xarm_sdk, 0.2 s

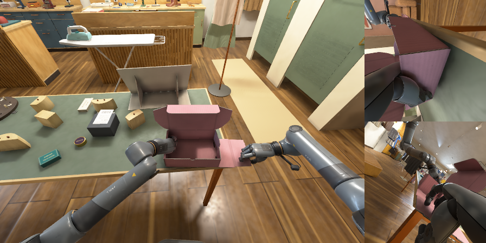R 492 -277 -3, -2 53 -85, -3 85 53, 25, tips 17 18 107, 27 75 108, 6 44 75, -13 40 67. L 550 106 33, 76 18 -62, -14 98 11, 4, tips 21 -46 123, 25 -67 123, 6 -67 123, -14 -66 120. Base. Head 3 46. Camera 130 3 626, 70 4 -72, 5 -100 0
right.set_servo_cartesian([492.3, -277.0, -3.4, 148.3, 0.2, -178.1])
right.set_gripper_position(222)
right.move_thumb(17.2, 17.9, 107.2)
right.move_index(26.6, 75.1, 108.4)
right.move_middle(5.6, 43.8, 74.7)
right.move_ring(-13.1, 40.4, 66.8)
left.set_servo_cartesian([550.2, 105.6, 33.2, 170.2, 50.7, -179.6])
left.set_gripper_position(37)
left.move_thumb(20.7, -46.3, 123.0)
left.move_index(25.4, -66.8, 122.9)
left.move_middle(5.6, -67.2, 123.0)
left.move_ring(-14.3, -66.1, 120.3)
base.move(0.0, 0.0, 0.0)
head.move(2.8, 45.7)

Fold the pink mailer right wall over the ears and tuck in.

right.set_servo_cartesian([492.4, -257.1, -2.5, 148.5, 0.2, -178.2])
right.set_gripper_position(225)
right.move_thumb(17.0, 17.6, 107.1)
right.move_index(26.5, 75.3, 108.5)
right.move_middle(5.6, 43.8, 75.3)
right.move_ring(-13.1, 40.4, 67.4)
left.set_servo_cartesian([550.7, 108.0, 26.3, 169.7, 52.9, -180.3])
left.set_gripper_position(0)
left.move_thumb(21.6, -70.5, 110.9)
left.move_index(24.3, -57.4, 121.0)
left.move_middle(5.6, -64.2, 121.6)
left.move_ring(-14.4, -64.0, 119.9)
